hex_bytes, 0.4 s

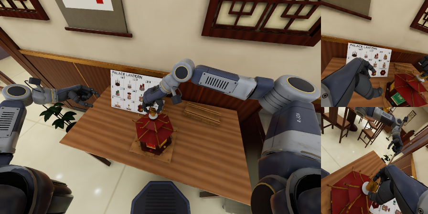R -36 419 324, 0 100 1, -100 0 1, 22, tips 14 22 124, 16 72 125, 6 45 69, -10 41 62, -22 40 56. L -329 407 380, 78 61 -11, -15 0 -99, 33, tips 15 -14 124, 15 -80 125, 6 -43 74, -10 -40 66, -21 -39 59. Base. Camera 739, 0 77 64, 100 0 0

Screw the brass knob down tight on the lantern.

800800800800800800EE57578917FD8B57797FC800800800800800800800800800800800800800800800A73800800800800800800800800800800800800800800800800800800
